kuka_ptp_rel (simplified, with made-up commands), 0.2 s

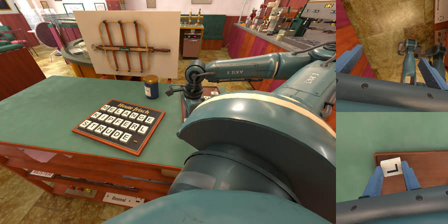R joints 65 116 -72 134 -85 79 -25, 229 -440 43, 0 1 -100, 69 -73 -1, 36. L joints 4 111 16 124 119 -94 37, 309 349 190, 0 0 -100, 0 -100 0, 110. Torso joints 265. Base. Head -55 40. Camera 78 -70 412, 44 -63 -64, -82 -57 0

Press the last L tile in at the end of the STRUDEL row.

R: PTP_REL {A1 0.42, A2 -1.14, A3 2.47, A4 0.62, A5 1.19, A6 2.25, A7 -4.22}
R: GRIP(26.7)
